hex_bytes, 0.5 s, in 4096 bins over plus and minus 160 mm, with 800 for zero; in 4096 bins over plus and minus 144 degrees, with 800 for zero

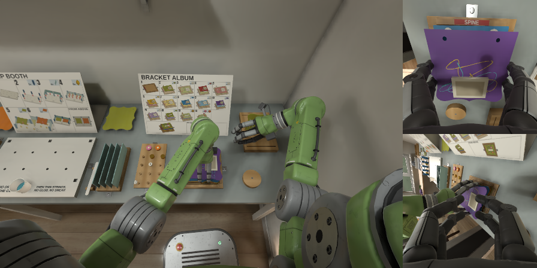R 143 606 380, -77 64 0, 62 75 24, 19, tips 19 -18 146, 18 18 146, -18 18 146, -18 -18 147. L 10 732 323, 0 100 0, 0 0 100, 126, tips 18 74 145, 18 -72 146, -18 -73 146, -18 74 146. Base. Head -5 57. Camera 797, 0 84 54, 100 0 0

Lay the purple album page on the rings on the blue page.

8017FD803800800800D8780080080080080080080080080080080080086280282F8008007FB14D800800800800800800800800800800800800800800800800800
